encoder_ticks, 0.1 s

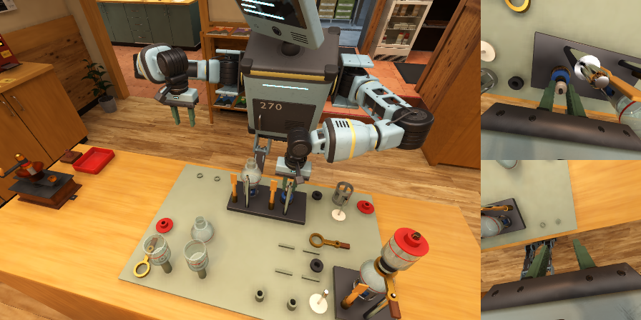R joints 129 69 -82 122 -71 107 -124, 373 -325 290, 1 0 -100, 0 -100 0, 47. L joints 115 26 -100 108 -89 81 -99, 434 71 106, -1 -2 -100, -1 -100 2, 22. Torso joints 450. Base. Camera 1006 38 750, -71 -18 -68, -24 97 -1
3519,2833,1121,3435,1243,3267,639,47,3355,2341,914,3273,1037,2964,923,22,450,0,0,2048

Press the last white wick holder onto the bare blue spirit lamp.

3519,2833,1121,3435,1243,3267,639,47,3355,2341,914,3274,1035,2963,922,1,450,0,0,2048
